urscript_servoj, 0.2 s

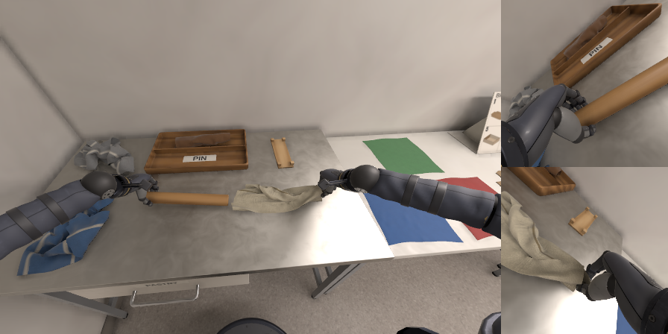R joints 59 67 -83 107 41 -46 55, 532 -315 904, 0 0 -100, 100 7 0, 0, tips 17 38 125, 21 52 126, 8 48 126, -13 47 122, -28 49 109. L joints 51 61 -69 99 49 -48 41, 571 304 907, -1 -5 -100, -99 10 0, 35, tips 16 -20 125, 21 -71 125, 4 -71 125, -13 -70 121, -27 -65 109. Torso joints 768. Base. Head -6 46. Camera 131 -7 1481, 69 -7 -72, -10 -100 0
servoj([1.0326, 1.1732, -1.4559, 1.8733, 0.7100, -0.8084, 0.9518]) # right
rq_move(255) # right
set_thumb([0.017, 0.038, 0.125]) # right
set_index([0.021, 0.052, 0.126]) # right
set_middle([0.008, 0.048, 0.126]) # right
set_ring([-0.013, 0.047, 0.122]) # right
set_little([-0.028, 0.049, 0.109]) # right
servoj([0.8957, 1.0577, -1.1994, 1.7239, 0.8466, -0.8410, 0.7209]) # left
rq_move(161) # left
set_thumb([0.016, -0.020, 0.125]) # left
set_index([0.021, -0.071, 0.125]) # left
set_middle([0.004, -0.071, 0.125]) # left
set_ring([-0.013, -0.070, 0.121]) # left
set_little([-0.027, -0.065, 0.109]) # left
set_torso([0.768])
set_base([0.000, 0.000, 0.0000])
set_head([-0.0989, 0.8012])

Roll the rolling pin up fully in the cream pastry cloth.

servoj([1.0323, 1.1740, -1.4560, 1.8733, 0.7097, -0.8073, 0.9516]) # right
rq_move(253) # right
set_thumb([0.019, 0.069, 0.110]) # right
set_index([0.019, 0.033, 0.118]) # right
set_middle([0.005, 0.039, 0.121]) # right
servoj([0.8545, 1.0991, -1.1888, 1.8238, 0.7853, -0.8622, 0.8176]) # left
rq_move(200) # left
set_thumb([0.016, -0.053, 0.115]) # left
set_index([0.020, -0.053, 0.120]) # left
set_middle([0.004, -0.061, 0.122]) # left
set_ring([-0.012, -0.066, 0.121]) # left
set_base([0.000, 0.000, 0.0002])
set_head([-0.0997, 0.8033])
